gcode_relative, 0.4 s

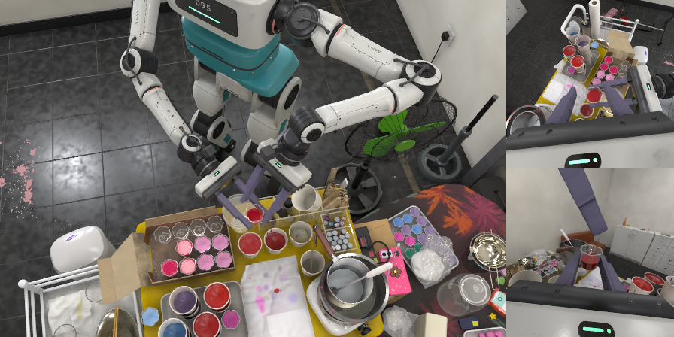R 467 374 241, 21 97 -14, 98 -21 0, 43. L 468 376 321, 57 -11 -82, -20 -98 -1, 64. Camera 791 590 1347, -36 -25 -90, -56 83 0

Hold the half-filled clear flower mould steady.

T1 G91 G1 X0.0 Y0.0 Z0.0 A0.0 B0.0 C0.0 S41.5
T2 G91 G1 X14.0 Y25.7 Z21.0 A0.9 B-0.7 C2.6 S64.0
